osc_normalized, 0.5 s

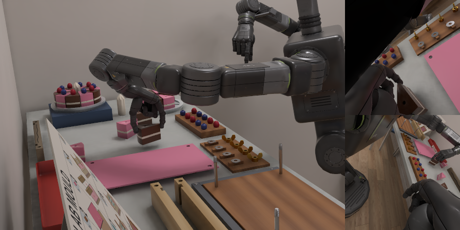R 296 -260 1013, 0 0 -100, 0 100 0, 51, tips 15 1 125, 15 92 126, 6 43 74, -10 40 66, -21 39 59. L 491 321 924, 0 0 -100, 75 66 0, 42, tips 15 -8 124, 15 -86 125, 6 -44 64, -10 -41 58, -21 -40 52. Base. Camera -24 1548 1337, 32 -90 -28, -95 -32 -7

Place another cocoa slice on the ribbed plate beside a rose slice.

[0.001, 0.000, 0.000, 0.000, 0.000, 0.000, -0.07, 0.000, 0.000, 0.000, 0.000, 0.000, 0.000, 0.000, 0.000, 0.000, 0.000, 0.000, 0.000, 0.000, 0.000, 0.000, 0.089, -0.497, 0.311, 0.036, -0.017, 0.751, 0.43, 0.000, 0.000, 0.000, 0.000, 0.000, 0.000, 0.000, -0.006, -0.009, -0.003, -0.006, -0.006, -0.003, -0.008, -0.007, 0.000, 0.000, 0.000]
